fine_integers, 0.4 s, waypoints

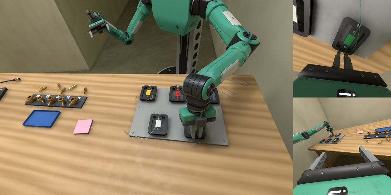R 574 -231 184, 40 90 -16, 90 -42 -15, 110. L 729 613 57, 17 20 -97, -78 62 -1, 12. Camera 1005 723 586, -40 -55 -74, -71 70 -13
57447,-23114,18450,-16879,-9307,-13081,11000,72930,61340,5725,-12610,26067,1588,1200

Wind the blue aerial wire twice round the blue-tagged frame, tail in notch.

57458,-23107,18450,-16870,-9302,-13080,11000,72769,61251,6370,-12616,26079,1588,1600
